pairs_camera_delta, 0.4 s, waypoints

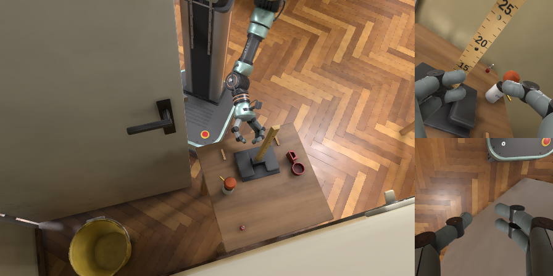R -401 -192 1246, -2 37 93, 92 38 -13, 29, tips 0 -24 146, 12 22 147, -12 22 147. L 153 18 1101, 17 95 -25, -80 -1 -60, 42, tips 0 30 129, 12 -29 130, -12 -29 130. Base. Camera 1141, 2 -37 -93

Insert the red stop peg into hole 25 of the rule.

R: position x=+0 y=+0 z=+0 rotation rx=+0.1 ry=-0.1 rz=+0.0 grip=+1 thumb thumb_x=+0 thumb_y=+0 thumb_z=+0 index index_x=+0 index_y=+0 index_z=+0 middle middle_x=+0 middle_y=+0 middle_z=+0 | L: position x=-17 y=+14 z=-17 rotation rx=-1.8 ry=-25.3 rz=+8.8 grip=+1 thumb thumb_x=+0 thumb_y=+0 thumb_z=+0 index index_x=+0 index_y=+1 index_z=+0 middle middle_x=+0 middle_y=+0 middle_z=+0 | base forward=+0 left=+0 turn_left=+0.0
